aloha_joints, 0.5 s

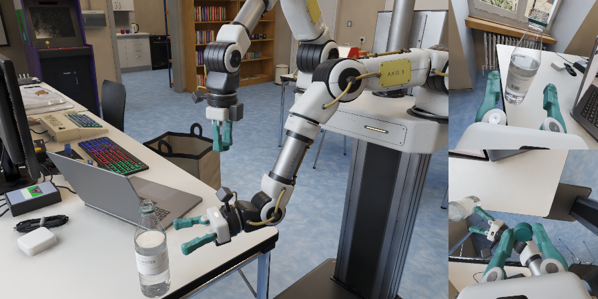R joints -2 31 9 99 -6 49 -99, 489 -111 268, 1 0 -100, -93 -38 -1, 30. L joints -28 85 -10 70 6 -57 7, 651 -42 121, 93 -34 -14, -35 -94 0, 72. Torso joints 715. Camera 936 457 543, -58 -73 -38, -78 62 -1
[-0.482, 1.483, -0.170, 1.227, 0.103, -0.989, 0.122, 1.00, -0.040, 0.546, 0.149, 1.732, -0.107, 0.862, -1.723, 0.42, 0.715]

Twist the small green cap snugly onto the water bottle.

[-0.436, 1.678, -0.167, 0.774, 0.108, -0.727, 0.100, 1.00, -0.040, 0.545, 0.149, 1.734, -0.107, 0.861, -1.722, 0.28, 0.715]
